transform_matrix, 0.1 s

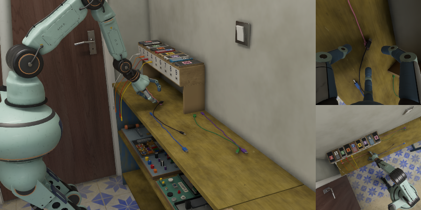R 564 100 823, 63 7 -77, 49 -81 32, 72, tips 0 -50 147, 36 21 147, -35 20 147. Base. Camera -126 -1476 1460, 38 85 -37, 90 -43 -5
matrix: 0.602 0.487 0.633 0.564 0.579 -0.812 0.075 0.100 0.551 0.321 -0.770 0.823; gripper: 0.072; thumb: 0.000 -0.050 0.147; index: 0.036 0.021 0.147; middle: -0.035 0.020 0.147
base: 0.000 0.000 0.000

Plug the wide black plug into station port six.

matrix: 0.581 0.485 0.654 0.563 0.576 -0.812 0.091 0.099 0.576 0.323 -0.751 0.823; gripper: 0.051; thumb: 0.000 -0.039 0.147; index: 0.025 0.015 0.147; middle: -0.024 0.014 0.147
